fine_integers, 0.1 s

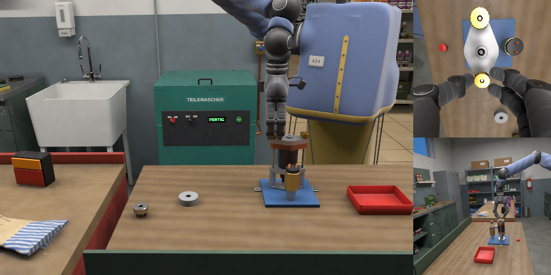R 690 7 204, 0 1 -100, 89 45 0, 23, tips 0 -25 177, 15 21 178, -15 21 178. Base. Camera 1693 437 578, -78 -53 -34, -56 83 -2
69010,657,20360,-16490,-26683,-80,2309,0,-2461,17652,1517,2121,17771,-1517,2077,17800,0,0,0

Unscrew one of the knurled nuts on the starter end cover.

69022,738,20443,-16297,-26790,-84,1573,0,-2270,17652,1517,1719,17771,-1517,1576,17798,13,-11,0
